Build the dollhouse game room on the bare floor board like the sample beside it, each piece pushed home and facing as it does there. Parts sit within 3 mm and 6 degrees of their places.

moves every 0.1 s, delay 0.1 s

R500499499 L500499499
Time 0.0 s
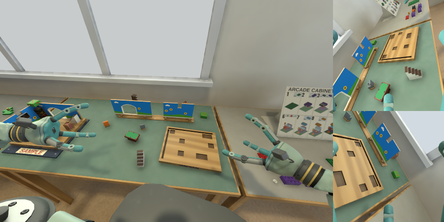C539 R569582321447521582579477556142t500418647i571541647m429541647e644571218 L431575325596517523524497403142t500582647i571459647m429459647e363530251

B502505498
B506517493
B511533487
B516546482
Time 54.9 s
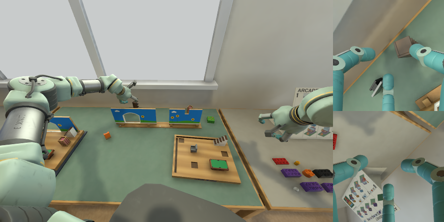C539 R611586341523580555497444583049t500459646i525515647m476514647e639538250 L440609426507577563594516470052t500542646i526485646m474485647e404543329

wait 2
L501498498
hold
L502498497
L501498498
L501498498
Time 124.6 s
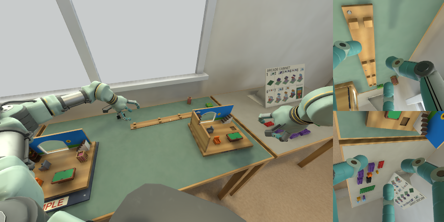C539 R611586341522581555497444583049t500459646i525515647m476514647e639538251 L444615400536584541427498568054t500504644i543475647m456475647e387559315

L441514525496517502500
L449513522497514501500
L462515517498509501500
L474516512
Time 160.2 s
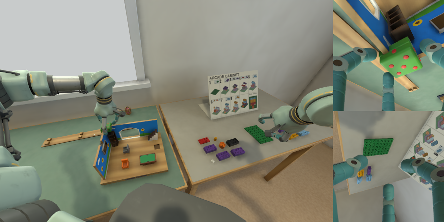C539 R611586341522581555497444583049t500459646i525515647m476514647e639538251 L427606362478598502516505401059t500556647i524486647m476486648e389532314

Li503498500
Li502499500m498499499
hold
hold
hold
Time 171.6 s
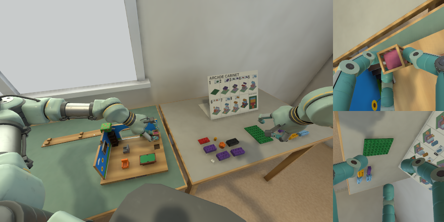C539 R611586341522581555497444583049t500459646i525515647m476514647e639538251 L487615353559578521527505404028t500531647i514490650m487489649e388553317

L500525498
hold
hold
hold
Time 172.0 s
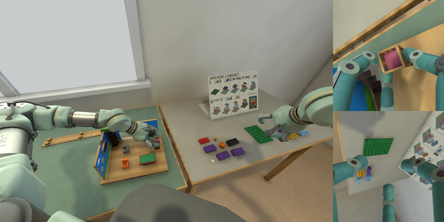C539 R611586341522581555497444583049t500459646i525515647m476514647e639538251 L487625353559578521527505404028t500531647i514490650m487489649e389557317

hold
hold
hold
L500499500
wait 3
L499501499
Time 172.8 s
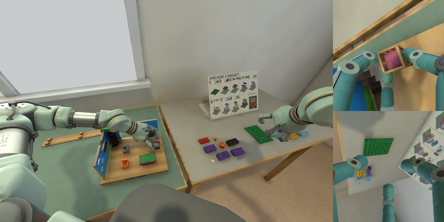C539 R611586341522581555497444583049t500459646i525515647m476514647e639538251 L487625353559578521527505404028t500531647i514490650m487489649e389558318

L499504499501499500500
L499506499
L499506499
L499505499
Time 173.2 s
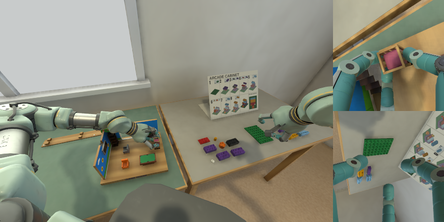C539 R611586341522581555497444583049t500459646i525515647m476514647e639538251 L487627353559578522528506404028t500531647i514490650m487489649e389558318

L500505499
L500507499
L500508499
L499507499
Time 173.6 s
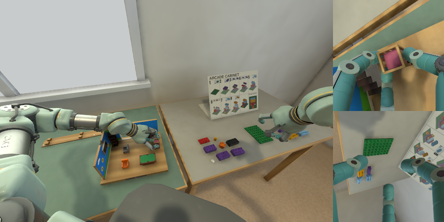C539 R611586341522581555497444583049t500459646i525515647m476514647e639538251 L487629353559578522528506404028t500531647i515490650m487490649e389559318

hold
hold
L500501499
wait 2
Lt500507500i503498500m497498500
hold
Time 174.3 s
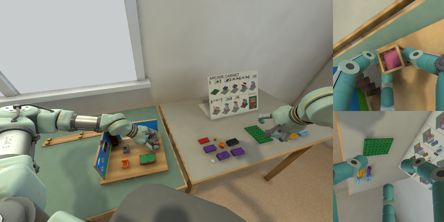C539 R611586341522581555497444583049t500459646i525515647m476514647e639538251 L487630353559577522528506404028t500531647i515490650m487490649e389560318

Lt500507500
Lt500508500i503498500m497499500
Lt500505500i503499500m496500500
Lt500502500i503499500
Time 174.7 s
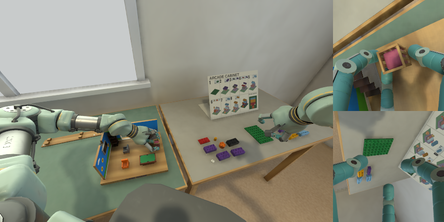C539 R611586341522581555497444583049t500459646i525515647m476514647e639538251 L487631353559578522528506404039t500541647i518488650m484488649e389560318

Li504499499m496500499
Lm496499499
Li503499499
Li503498499m497498499
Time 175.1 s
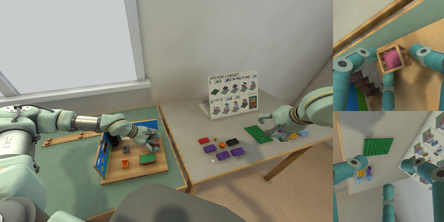C539 R611586341522581555497444583049t500459646i525515647m476514647e639538251 L487630353559578522528506404045t500542647i522487649m479488648e389560318

Li503498499m497498499
Li503498499m497498499
Li503498499m497498499
hold
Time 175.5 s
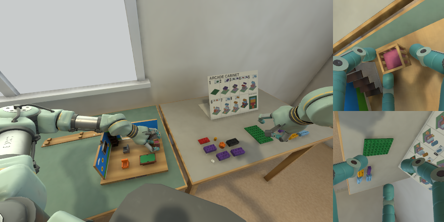C539 R611586341522581555497444583049t500459646i525515647m476514647e639538251 L487630353559578522528506404050t500542647i525486648m476486647e389560318

Li501500499
L500499500i500500499m499500500
L499497500
L496490499
L491480498
L485465496
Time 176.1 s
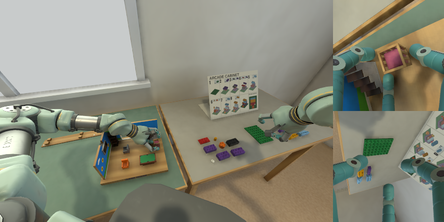C539 R611586341522581555497444583049t500459646i525515647m476514647e639538251 L487630353559578522528506404052t500542647i526485647m474485646e389560318

L480453495
L472444490
L465439486
L460438482
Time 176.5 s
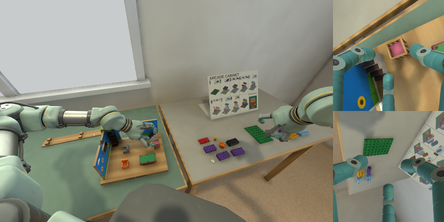C539 R611586341522581555497444583049t500459646i525515647m476514647e639538251 L481618352559577522528506404052t500542647i526485647m474485646e383555312

L460440481
L463446481
L467452483
L473461486
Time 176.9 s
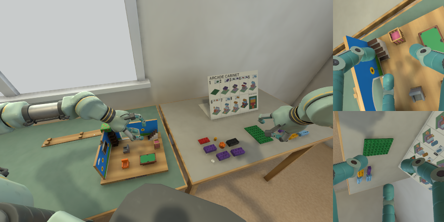C539 R611586341522580555497444583049t500459646i525515647m476514647e639538251 L469600347559577522528506404052t500542647i526485647m474485646e373550299

L479469489
L486479493
hold
hold
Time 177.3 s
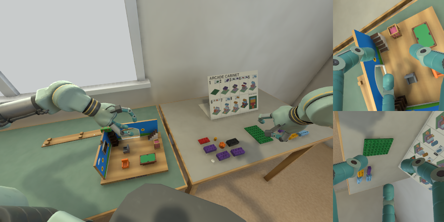C539 R611586341522581555497444583049t500459646i525515647m476514647e639538251 L462590343559577522528506404052t500542647i526485647m474485646e369550290

hold
hold
hold
hold
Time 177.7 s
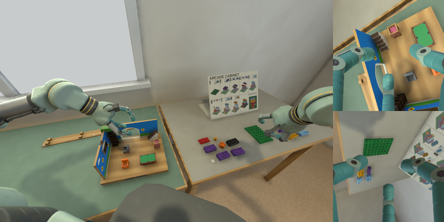C539 R611586341522581555497444583049t500459646i525515647m476514647e639538251 L461588343559577522528506404052t500542647i526485647m474485646e369550290

hold
hold
hold
hold
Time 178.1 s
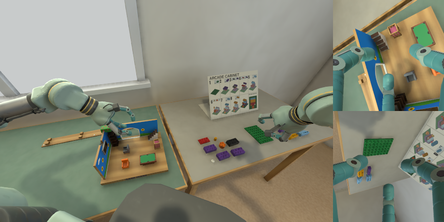C539 R611586341522581555497444583049t500459646i525515647m476514647e639538251 L461588343559577522528506404052t500542647i526485647m474485646e369550290

hold
hold
hold
hold
